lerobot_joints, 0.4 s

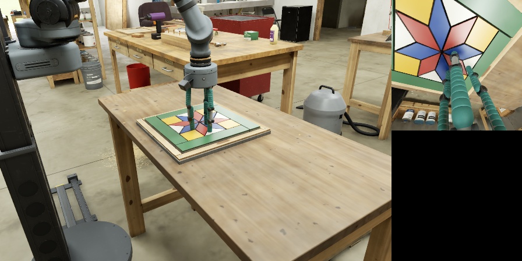R joints 75 -47 58 97 -8 30 -103, 451 -333 40, 0 0 -100, 93 -37 0, 54. Torso joints 880. Base. Camera -8 -1116 451, 44 79 -43, 87 -50 -4
{"j1.pos": 74.6, "j2.pos": -47.3, "j3.pos": 57.7, "j4.pos": 96.8, "j5.pos": -8.1, "j6.pos": 29.6, "j7.pos": -102.5, "grip.pos": 42, "t1.pos": 879.6, "forward.pos": 0.0, "left.pos": 0.0, "turn_left.pos": 0.0}

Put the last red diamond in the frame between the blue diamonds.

{"j1.pos": 74.7, "j2.pos": -47.5, "j3.pos": 56.2, "j4.pos": 97.7, "j5.pos": -8.3, "j6.pos": 30.3, "j7.pos": -102.6, "grip.pos": 42, "t1.pos": 879.7, "forward.pos": 0.0, "left.pos": 0.0, "turn_left.pos": 0.0}
